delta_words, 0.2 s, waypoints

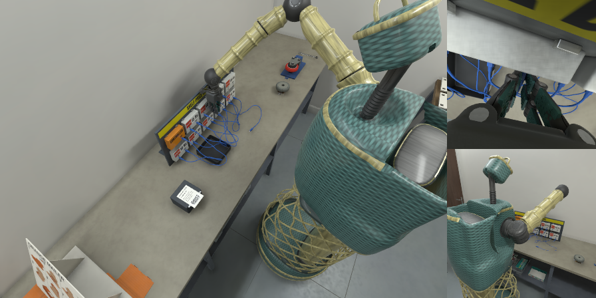R -86 940 987, -1 100 2, 54 -1 84, 10. Base. Camera 1912, -3 81 59, 100 4 0

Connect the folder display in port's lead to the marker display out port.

R left 3 away 2 tipaway 0 close 10 B500500500
